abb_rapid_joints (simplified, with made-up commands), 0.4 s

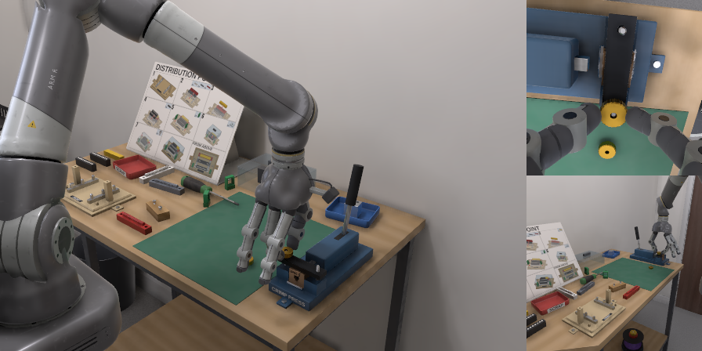R joints -39 31 -72 118 17 67 104, 479 -158 89, 0 0 -100, -99 -10 0, 22, tips 0 -24 175, 30 106 170, 0 21 177, -30 96 176. Torso joints 662. Camera -176 -710 637, 66 62 -42, 68 -73 0
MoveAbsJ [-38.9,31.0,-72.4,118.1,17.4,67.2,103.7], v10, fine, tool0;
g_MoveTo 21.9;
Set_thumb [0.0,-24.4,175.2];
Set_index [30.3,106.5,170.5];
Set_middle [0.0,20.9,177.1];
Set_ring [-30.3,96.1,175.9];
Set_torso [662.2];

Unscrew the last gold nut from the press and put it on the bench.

MoveAbsJ [-29.5,22.1,-58.2,118.0,7.2,61.4,63.8], v150, fine, tool0;
g_MoveTo 7.0;
Set_thumb [0.0,-17.8,173.1];
Set_index [30.3,98.8,174.6];
Set_middle [0.0,10.2,173.6];
Set_ring [-30.3,95.2,176.5];
